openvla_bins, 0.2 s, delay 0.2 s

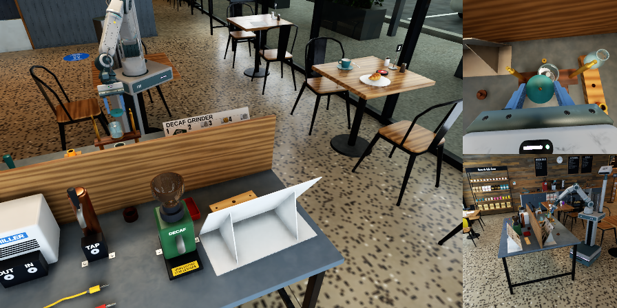R -537 -205 1423, 22 97 8, -92 23 -31, 56. Base. Camera 949, -1 -81 -58

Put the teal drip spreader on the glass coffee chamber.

127 128 128 128 128 128 108 128 128 128
